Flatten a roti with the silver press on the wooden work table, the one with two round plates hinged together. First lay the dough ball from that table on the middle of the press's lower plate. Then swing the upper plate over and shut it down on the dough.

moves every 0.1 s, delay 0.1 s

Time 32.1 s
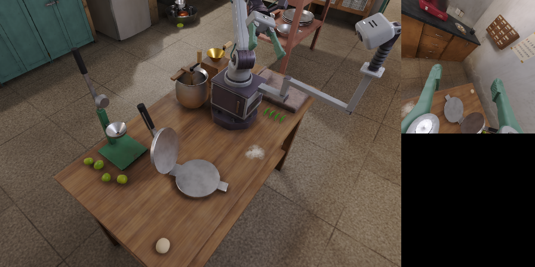C548 R552606423512535407413458473100

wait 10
R499506488501500500500
R496514475503501499497
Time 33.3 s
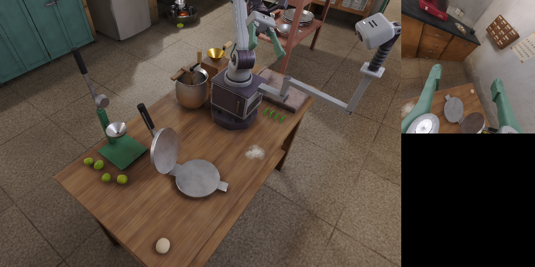C548 R552606422513535407413458473100

R493521466507503496500
R491524461510505495497
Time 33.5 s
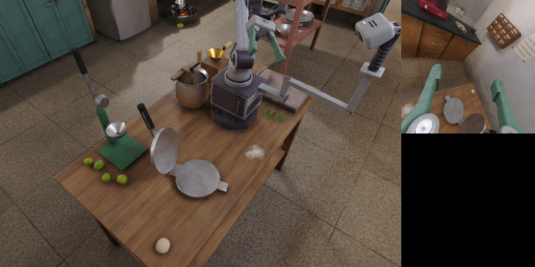C548 R551610416512538408412460473097

R488527458512506494500
R487528458512506494500
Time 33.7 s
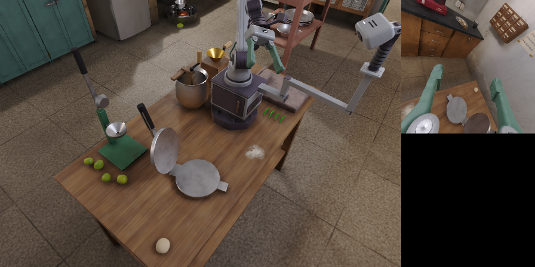C548 R549616407510545411410466473095

R485529459510506494500
R484530459509506494497
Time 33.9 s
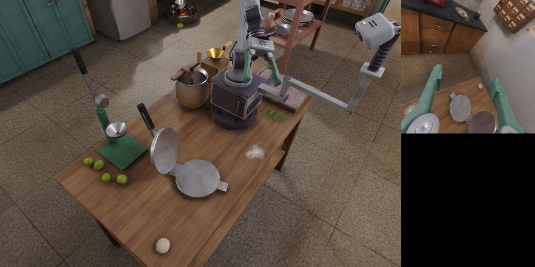C548 R546622398508553416407473474095

R483531461509506495500
R482531462508506495500
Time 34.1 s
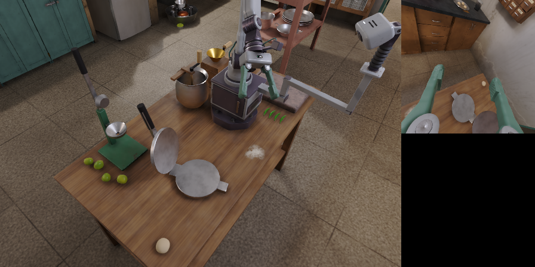C548 R542629390506558419405479477092

R480532463506506495500
R478532464505506495497
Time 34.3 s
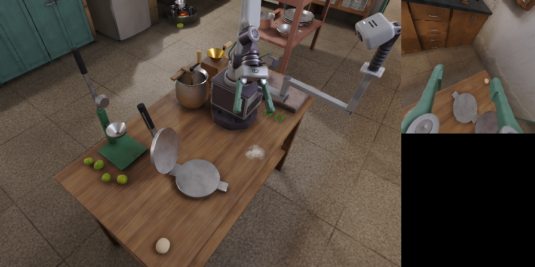C548 R538636382505563423403483480092

R476532466504506496500
R476532467503506496500
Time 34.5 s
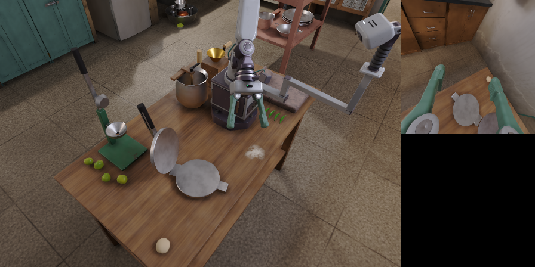C548 R533644374504566425402488484089

R474532468502506496500
R473532470502505497496
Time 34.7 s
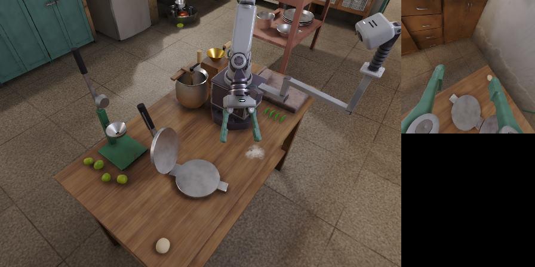C548 R528651367502568427401491488089

R472533472501505497500
R470534473499506497500
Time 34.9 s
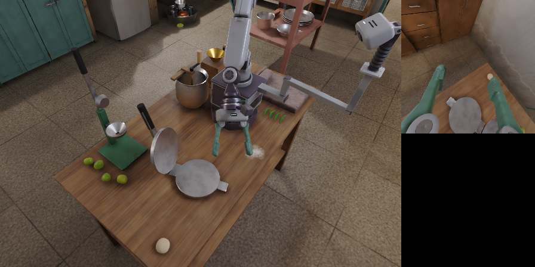C548 R522659361501570429401493492085

R468534474498506498500
R468533475498506499497
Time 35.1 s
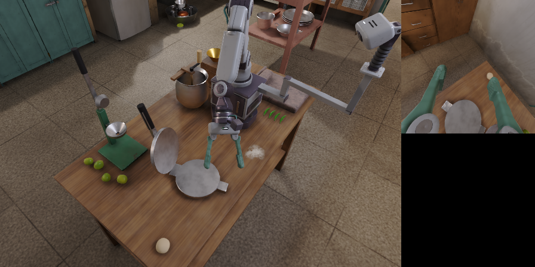C548 R516667356500570428400496496085

R468533476497506499500
R466534478496506499500
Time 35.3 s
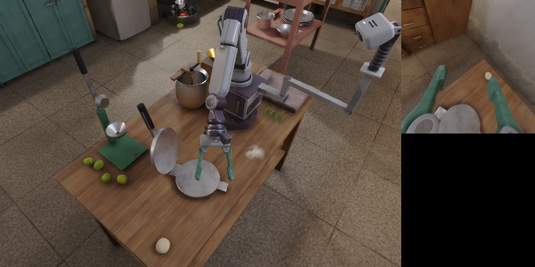C548 R509675351497569428400497501082

R466534480495506499500
R465534481494506499497
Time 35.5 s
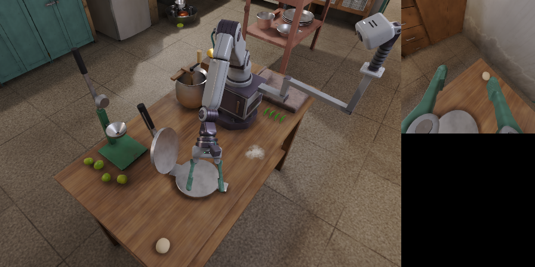C548 R502683347495568426400498505082

R464535482493506500500
R465535483492505501500
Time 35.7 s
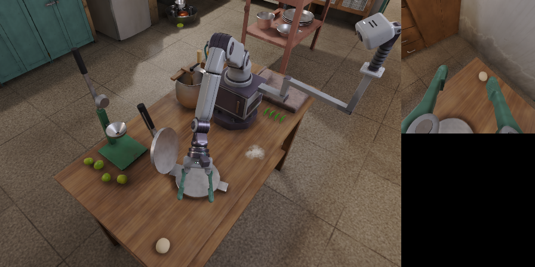C548 R495691343492565424400499509079

R466534484491505501500
R467533485491506501497
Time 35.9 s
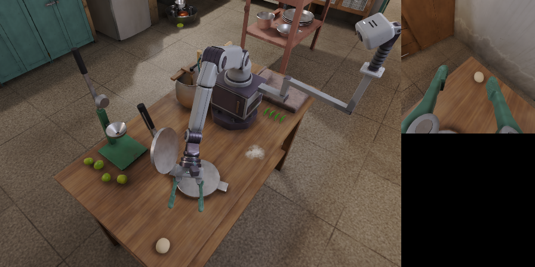C548 R487699340489561421401499513079

R472530486493505501500
R477526488495503501500
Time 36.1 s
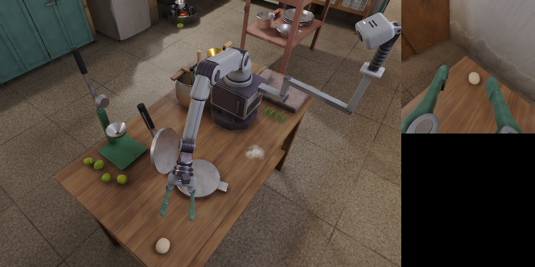C548 R481706337486556418402500517076

R485520489
R490515491
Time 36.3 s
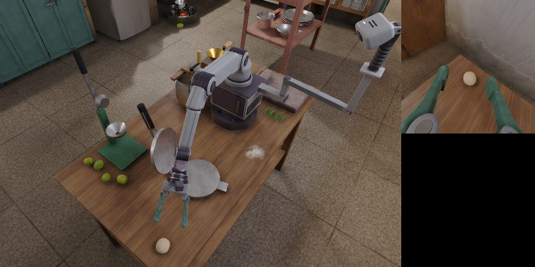C548 R476712335484554417402500519076

R495508494
hold
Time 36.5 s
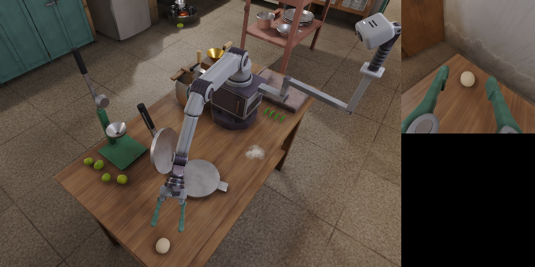C548 R475715333484553417402500519076

hold
hold
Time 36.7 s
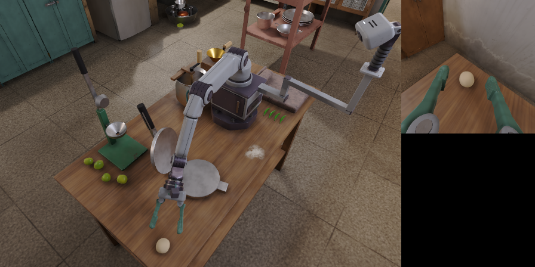C548 R475715333484553417402500519076

hold
R498510496
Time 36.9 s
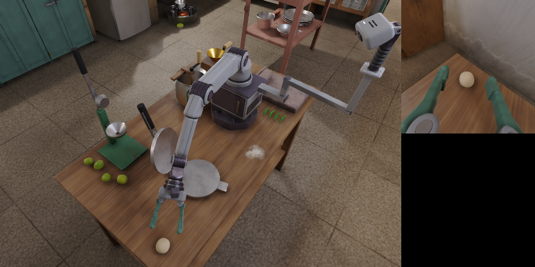C548 R475715333484553417402500519076

R495521492
R495526490
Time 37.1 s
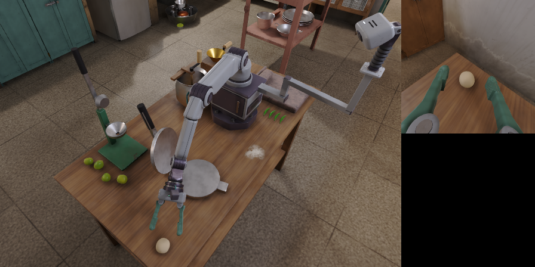C548 R474719331484553417402500519076

R495525489
R496521489
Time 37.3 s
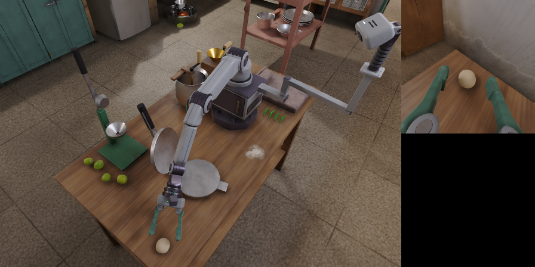C548 R473725329484553417402500519076

R497518490
R498514491
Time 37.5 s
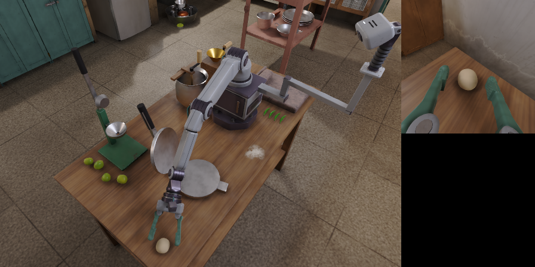C548 R472729326484553417402500519076

R498510494
R499505497
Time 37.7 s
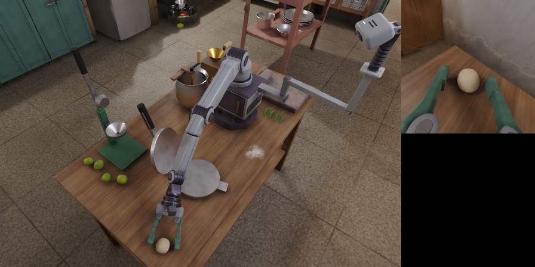C548 R472731325484553417402500519076

hold
hold
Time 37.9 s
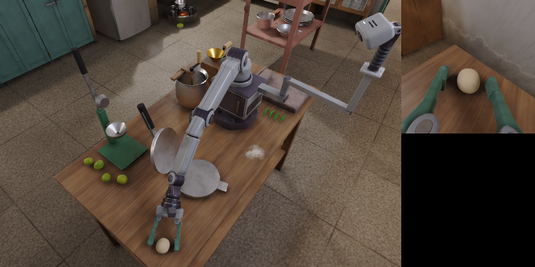C548 R472731325484553417402500519076

R500500500500500500460
R500500500500500500460
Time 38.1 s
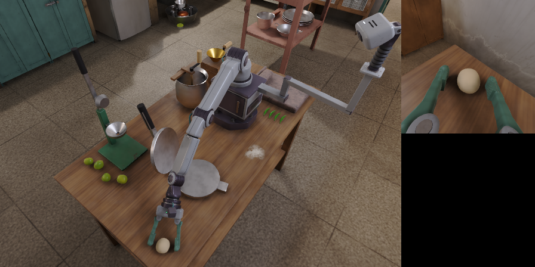C548 R472731325484553417402500519076

R500500500500500500460
R500500500500500500472
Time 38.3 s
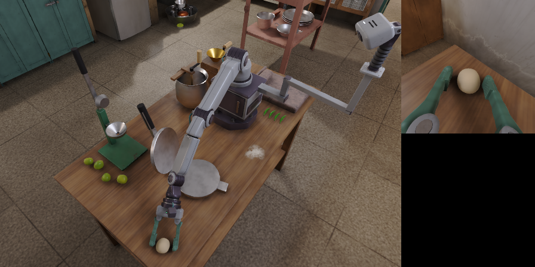C548 R472731325483553417402500519044

hold
hold
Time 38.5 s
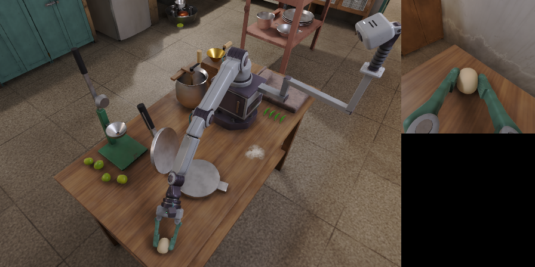C548 R472731325483553417402500519036

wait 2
R499489500500500500496
R497477501
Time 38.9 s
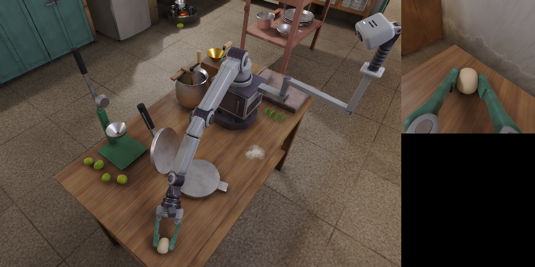C548 R472730325484553417402500519033

R494465503501499500500
R492459508503498500500
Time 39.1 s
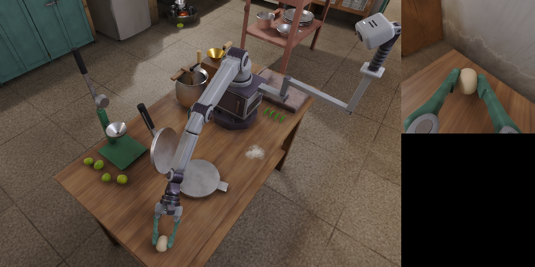C548 R470723325484553417402500519032

R491459517504498500500
R494462526504498499500
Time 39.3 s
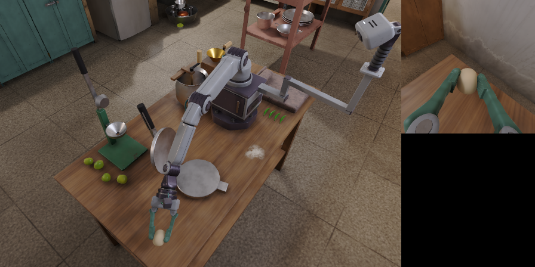C548 R468714328485556418401499517032

R501472534504497499500
R509484539504496500500
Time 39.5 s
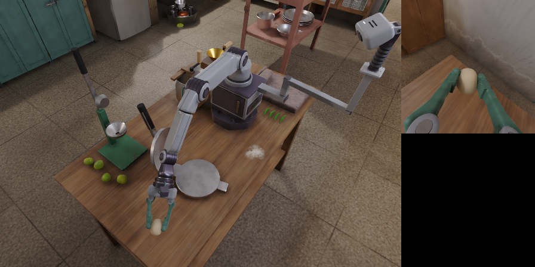C548 R468707335487558420401499515032

R516493542504496500500
R522499545504496500500
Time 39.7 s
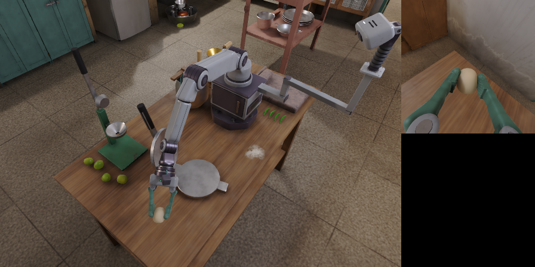C548 R471705344489560421401499512032

R526504546504495500500
R527507545505494499500
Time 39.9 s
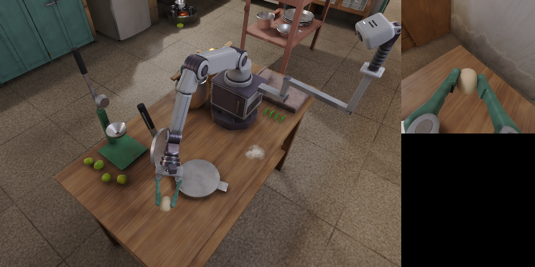C548 R476705354492562422400498509032

R529509544505493499500
R530511544505493500500
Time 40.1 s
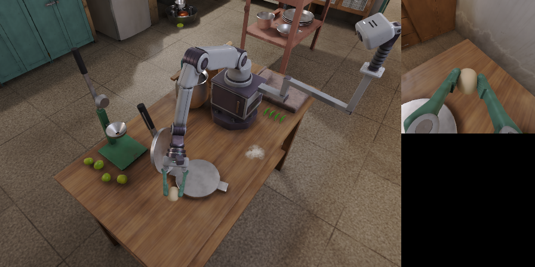C548 R482707364496565424400499504032

R529513542505492500500
R528514540505492499500
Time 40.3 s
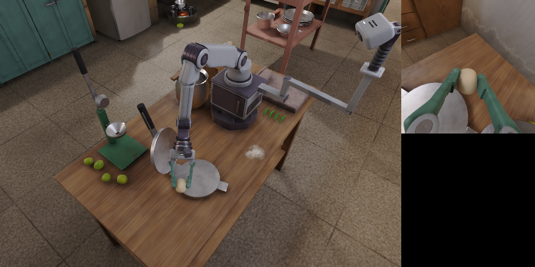C548 R489709373500568426400498499032

R526514536504492499500
R523515531504493499500
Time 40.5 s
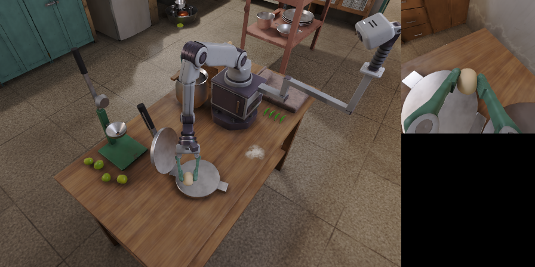C548 R494711382504570429400499493032

R517515523503495500500
R512514517502497500500
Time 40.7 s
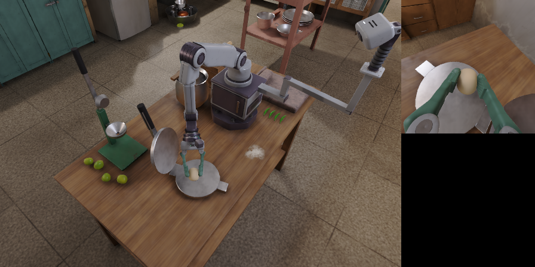C548 R498714387507571430401500489032

R508510510
R503505504
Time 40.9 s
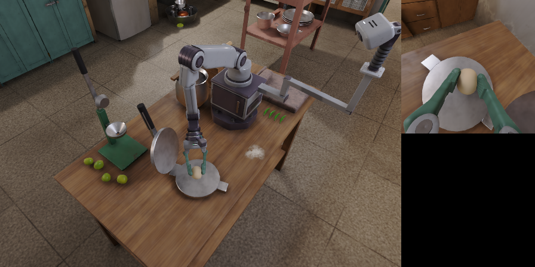C548 R500717389508572431401500488032

hold
hold
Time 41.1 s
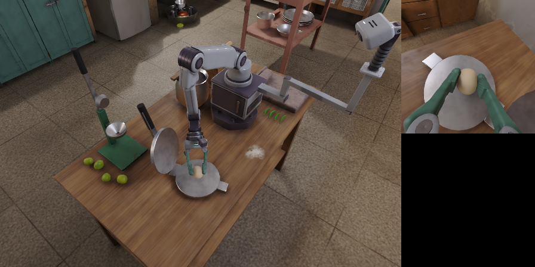C548 R500717390508572431401500488032

R500500500
R502504502
R503509504
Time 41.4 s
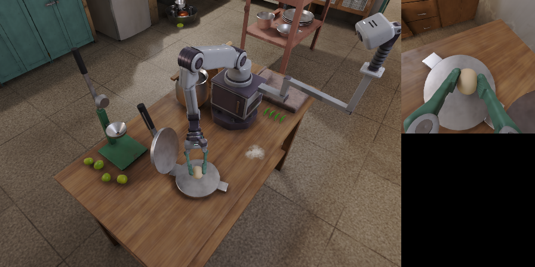C548 R500717390508572431401500488032

R502512504
R501512503
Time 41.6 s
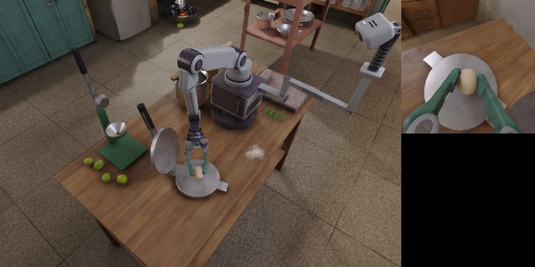C548 R501720391508572431401500488032

R500511501
R500508500500500500530
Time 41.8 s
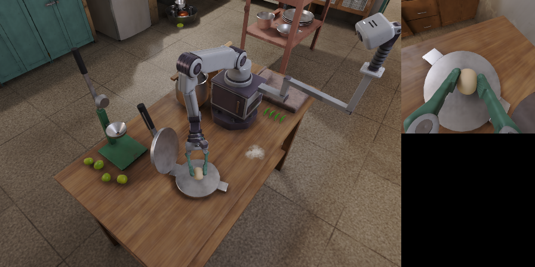C548 R501722391508572431401500488032

R500504500
hold
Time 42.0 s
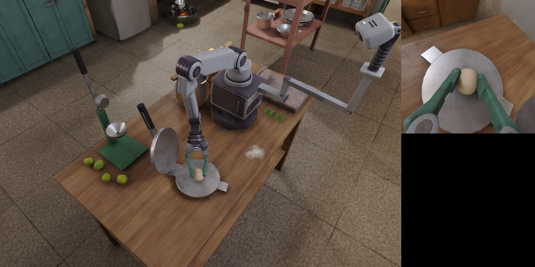C548 R501724391508572431401500488039

hold
hold
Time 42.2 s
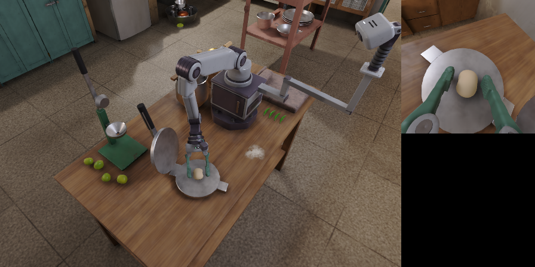C548 R501724391508572431401500488062

hold
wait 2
R499489501
